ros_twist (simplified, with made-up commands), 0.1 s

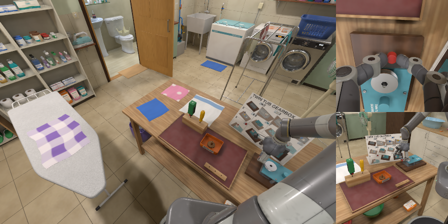R 488 -321 903, -1 1 -100, 84 -53 -1, 14, tips 0 -20 176, 30 103 172, 0 17 178, -30 105 171. Base. Camera 20 169 1680, 69 11 -72, 16 -99 0

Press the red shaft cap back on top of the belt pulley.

twist: {linear: {x: -0.090, y: -0.093, z: 0.100}, angular: {x: 0.00, y: 0.00, z: 0.00}}
gripper: {position: 0.000}
thumb: {thumb_x: 0.000, thumb_y: 0.000, thumb_z: 0.000}
index: {index_x: 0.000, index_y: 0.000, index_z: 0.000}
middle: {middle_x: 0.000, middle_y: 0.000, middle_z: 0.000}
ring: {ring_x: 0.000, ring_y: -0.009, ring_z: 0.006}
cmd_vel: {linear: {x: 0.000, y: 0.000}, angular: {z: 0.00}}
